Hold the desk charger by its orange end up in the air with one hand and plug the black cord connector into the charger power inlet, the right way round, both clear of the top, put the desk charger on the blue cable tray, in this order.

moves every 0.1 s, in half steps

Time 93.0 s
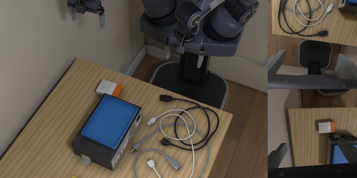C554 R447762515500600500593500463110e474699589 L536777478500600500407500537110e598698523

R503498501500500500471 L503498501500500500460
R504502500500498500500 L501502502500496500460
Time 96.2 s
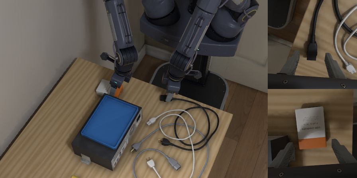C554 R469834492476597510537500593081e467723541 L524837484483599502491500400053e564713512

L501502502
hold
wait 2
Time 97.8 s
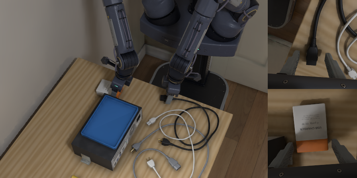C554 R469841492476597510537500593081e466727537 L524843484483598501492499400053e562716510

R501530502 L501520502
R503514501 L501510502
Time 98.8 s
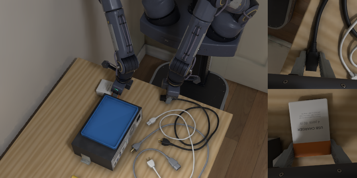C554 R469846492476597509536500593068e466730535 L524846484483598501493500400026e561719508

R501498502500500500490
R501498502500500500490
R501498502500500500490 L503498501
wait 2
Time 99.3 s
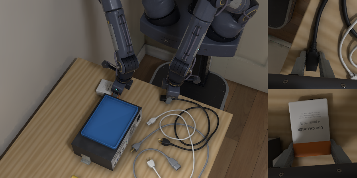C554 R469846492476597509536500593068e466730535 L524846484483599501493500400026e561719508

hold
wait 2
R503482501 L501482502
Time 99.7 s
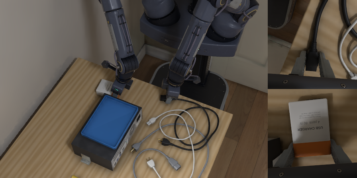C554 R469846492476597509536500593068e466730535 L524846484483599501493500400026e561719508

R503464501 L501464502
R507450501496498497500 L501452502500504504500
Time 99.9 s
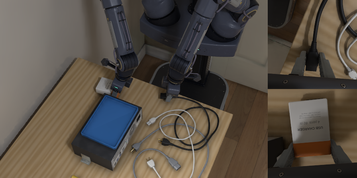C554 R469841492476597509536500593068e466728537 L524841484482598501492500400026e562716510

R513446500491496495500 L499452498497508508500
R521456501485492492500 L496464495495512513500
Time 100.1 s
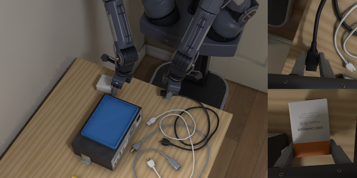C554 R471836492479598504534504594068e466724541 L524836483478598500488498401026e566713511

R529472502479488488500 L492480493494516520500
R534480502476486487500 L490488489491520524500
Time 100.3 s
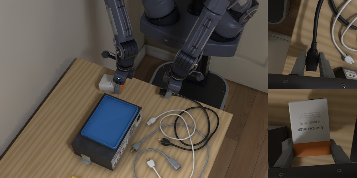C554 R474833492484599494530510595068e465720546 L523835482471596500482494402026e572712509

R537478503475484485500 L490488489490522527500
R539476504473484484500 L489484492489524529500
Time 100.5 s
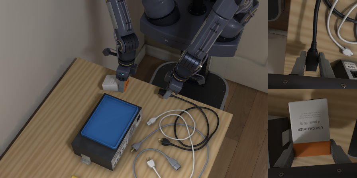C554 R478831492491598484525518595068e464717551 L521833481461592499475488404026e579713504

R538476502473486484500 L489484492491524528500
R540476501473486484500 L489484492490522527500
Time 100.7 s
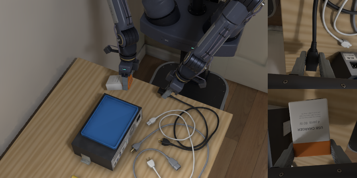C554 R483829492498596473521527594068e463715555 L520832480452588500468482407026e588715498

R539476504473484484500 L489486492489522529500
R538474506473484484500 L490484494489524529500
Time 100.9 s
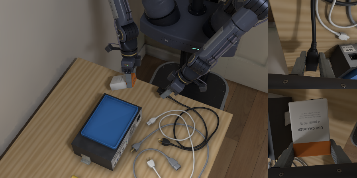C554 R487826493506593463517535592068e463713560 L519830479443582501462474411026e597719493

R539474504474484483500 L491484491491524528500
R539474504474484483500 L489484492491522528500
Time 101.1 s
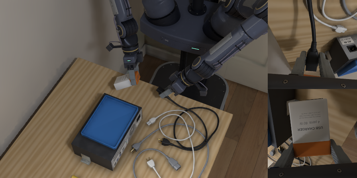C554 R491824493514588455514543589068e462711563 L518829478435576503458467416026e606725488

R537476504473484484500 L489484492491522528500
R538474506473484484500e547470498 L492484493490524527500
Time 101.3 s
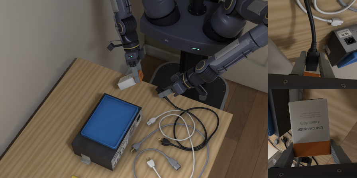C554 R495821493523582447512551585068e464709565 L516827477428569507454460421026e615733484

R543472506474484481500e545476492 L493484494489524527500
R540472505473486484500e520490495 L493484494489522529500
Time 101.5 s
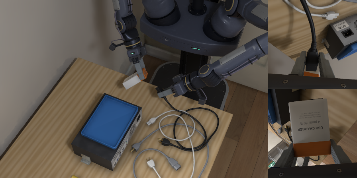C554 R500818494532574441511559580068e469706565 L516825476422561511452452427026e622741481

R538474506473486484500e500502496 L491482495491522528500e559592483
R537472507473484484500 L492482493490522527500
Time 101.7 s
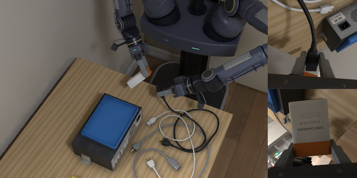C554 R504815494539566436511566574068e470706565 L515823475417553515452444433026e629750479

R539472508472484482500 L493484494490524527500
R537472509473484484500 L494484496490524527500
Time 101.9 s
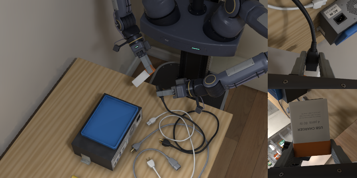C554 R508812495547556432511573568068e468707564 L514822474414546521452437439026e633759478

R537472509473484484500 L494484496490522527500
R539470508472484482500 L494482496489524529500
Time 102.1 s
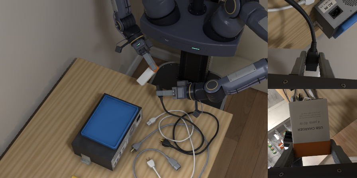C554 R512809496555546430512579560068e466709562 L513820474411538527454430446026e635768478

R537470509472484482500 L494482496489524529500
R536472510473484484500 L494484496490522527500
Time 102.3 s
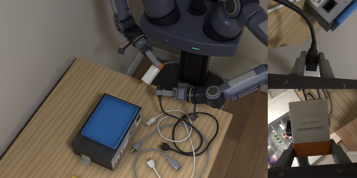C554 R516806497561535429513584553068e464712560 L513818473410529533457423452026e636776478

R536472512473484484500 L494484496490522527500
R538470511472486482500 L495482498490524527500
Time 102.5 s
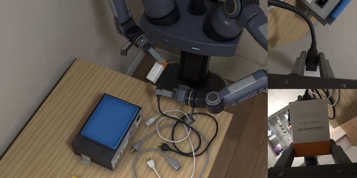C554 R520803498567523430516588545068e461715557 L512817472411522540461417459026e635782478

R536470512473486484500 L496482497490524527500
R533472513474486483500 L496484497490522527500
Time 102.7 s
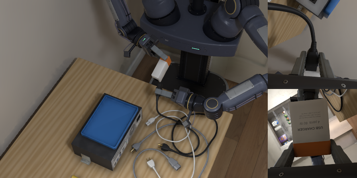C554 R524800499572512432519591537068e459719554 L512815472413515547466412465026e632788477

R530474512477486484500 L497486499490520527500
R524480509481488489500 L500484504492518521500
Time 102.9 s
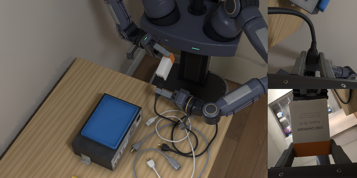C554 R527798500576503435523592530068e457723551 L512814471416508553473408470026e629793477

R516486506488492493500 L503484512495514513500
R510490506 L508484523497508508500
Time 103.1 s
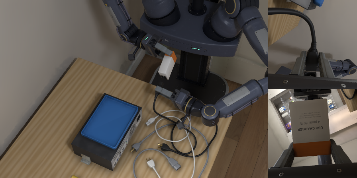C554 R529797500577498437525593528068e456725549 L512812473418505557475407473026e628794477

R504496503497500499500 L512488530
R501498502 L510492522
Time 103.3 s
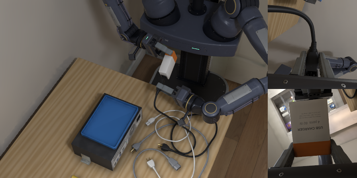C554 R529796500577498437525593527068e456725549 L514811476418505557476407473026e630794477

R499498503498500501500
hold
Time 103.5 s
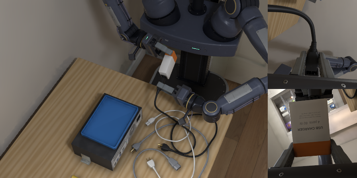C554 R529796500577498437524593527068e456725549 L514811476418505557476407473026e631794477

hold
hold
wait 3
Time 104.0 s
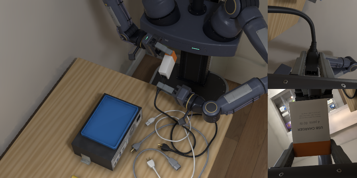C554 R529796500577498437524593527068e456725549 L514811476418505557476407473026e630794477

hold
hold
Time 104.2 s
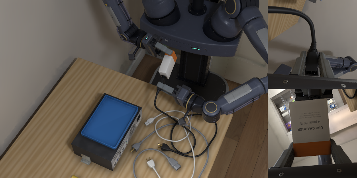C554 R529796500577498437524593527068e456725549 L514811476418505557476407473026e630794477

hold
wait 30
L503494501499498503500
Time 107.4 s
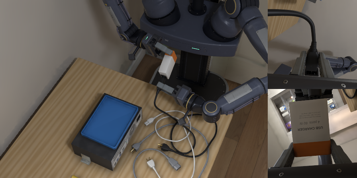C554 R529796500577498437524593527068e456725549 L514811476418505557476407473026e630794477

L504492503
L504492505
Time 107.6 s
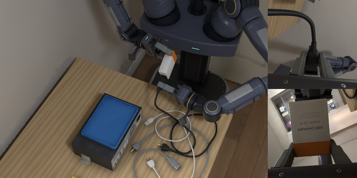C554 R529796500577498437524593527068e456725549 L514810476417504556477407473026e631794478

R501498502 L503494507
L503496507
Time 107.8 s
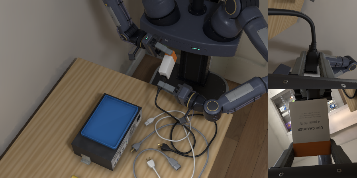C554 R529796500577498437524593527068e456725549 L515810477417504556477407473026e632793478

L502498508
L502496508
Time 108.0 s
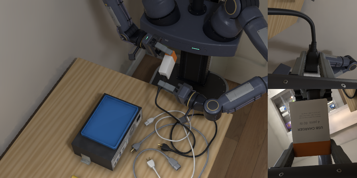C554 R529796500577498437524593527068e456725549 L515810477417504556477407473026e632793478

L503496507
L504496509
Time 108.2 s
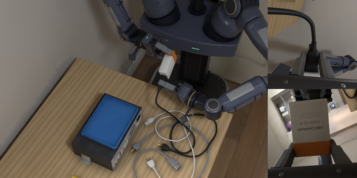C554 R529796500577498437524593527068e456725549 L515809478417504556477407473026e633793478

L503494512e504506503
R497500499 L504494514499502503500
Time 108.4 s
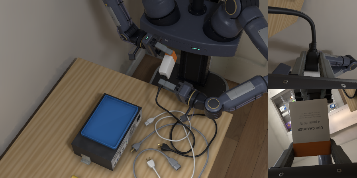C554 R529796501577498437524593527068e456725549 L515809479417504556477406473026e634794479

R496502495498502501500 L504492518
R491504491499506503500 L505490524501506502500
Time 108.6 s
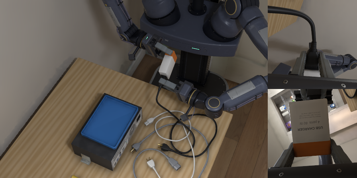C554 R529796500577498437524593526068e456725549 L516809480417504556477406473026e634794479

R487504486 L505488529501508502500
R483504484499508503500 L506486531502510504500
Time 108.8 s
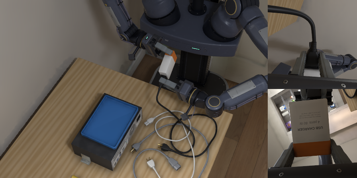C554 R529796501578498437524593527068e456725549 L516809480417504556477406473026e635794479

R480506481 L505486535
R482508480498510505500 L505486535502512504500
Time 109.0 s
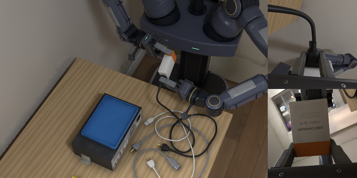C554 R528796500578497437525593527068e456725549 L516808481417504556477406473026e635794479

R485506483 L505488529
R490504487500508504500 L503492521501508502500
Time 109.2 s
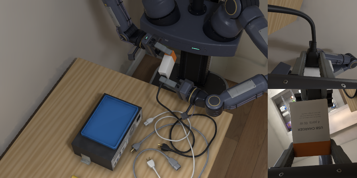C554 R528796500577498437525593526068e456725549 L516808481417504556477406473026e635793479

R497502493499504503500 L503494512501504502500
R504500498500500500500 L502498504500502500500
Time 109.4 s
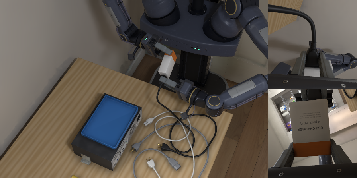C554 R528796500577498437524593527068e456725549 L516808481417504556477406473026e635793479

R506498504 L499500498500500500500
R507498506500498500500 L498500496500498500500
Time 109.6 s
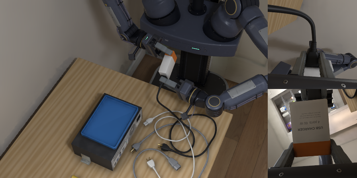C554 R529796500577498436525593527068e456725549 L516808481418504557477406473026e635793479

hold
hold
R506496508
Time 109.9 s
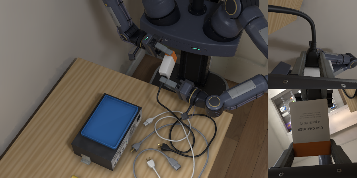C554 R529796500577498436524593527068e456725549 L516808481418504557477406473026e635794479

L496498497499498498527
hold
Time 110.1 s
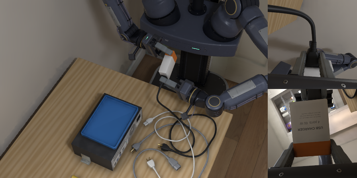C554 R529796500577498436524593527068e456725549 L516808481418504557477406473026e635793479

hold
L499500498500498500500
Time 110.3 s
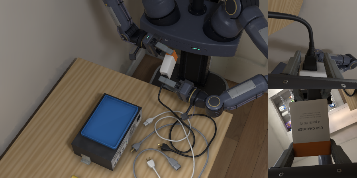C554 R529796501578498437525593528068e456725549 L516808480417504556477406473053e635793479

hold
L501498502
L503498501
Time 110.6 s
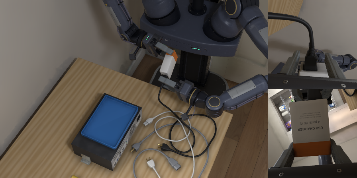C554 R529796501578498437524593528068e456725549 L516808480417504556477406473053e635793479

L513498494
L525498484
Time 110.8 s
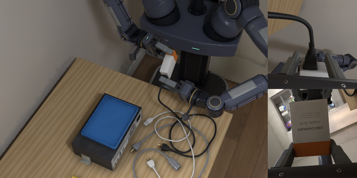C554 R529796501578498437524593528068e456725549 L517808479417504556477406473053e636793480

L539498471
R498498501496500502500 L548500462e520502510
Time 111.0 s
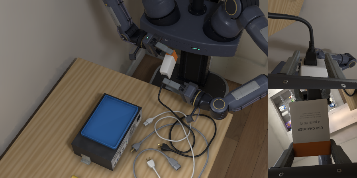C554 R529796501578498437524593528068e456725549 L521808476417504556477406473053e638792480

R494500496496498506500 L543502464
R489502490497496512500 L529504473
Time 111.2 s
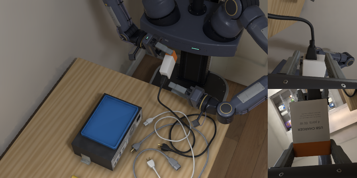C554 R529797500578499438523594527068e456725549 L526809472417504555477406473053e640793481

R479504483498492519500 L512500488
R472508478497490526500
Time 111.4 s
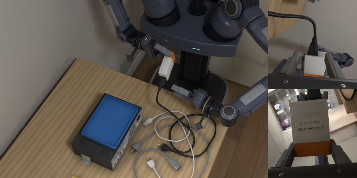C554 R527797499580504440516595528068e458722551 L528809470417504556477406473053e640793481

R465510472496490533500
R462510471496488535500
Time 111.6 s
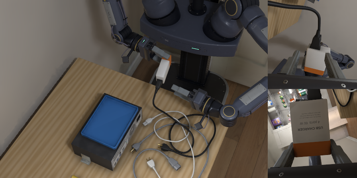C554 R523799495582513444503596527068e460718553 L528809470417504556477406473053e640792481

R462510471496488535500
R461510470496488535500
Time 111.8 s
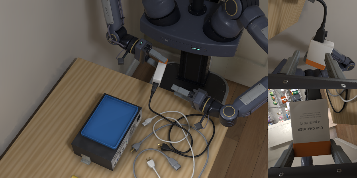C554 R519800492582524448489596526068e462715555 L528809470417504556477406473053e640792481

R460510470496488533500 L501500502
R460510472496488533500
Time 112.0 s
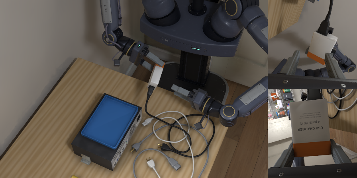C554 R515801489581534452476594524068e464714555 L528809470417504556477406473053e640793481

R460510472496488535500
R460508470496488535500
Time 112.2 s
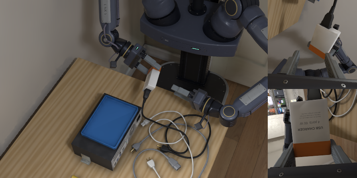C554 R511803485579544456463590522068e467712555 L528809470417504556477406473053e640793481

R459508469496488535500
R460510470496488533500
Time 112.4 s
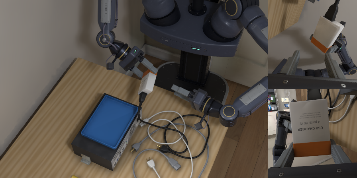C554 R506804482574553460450584520068e469711554 L528809470417504556477406473053e640793481

R457510469494488534500
R457510469496488533500
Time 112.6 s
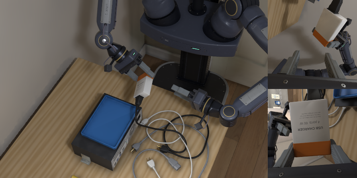C554 R501806478569562463439577516068e471711552 L528809470417504556477406473053e640793481

R460508470496488533500
R457508469496488535500
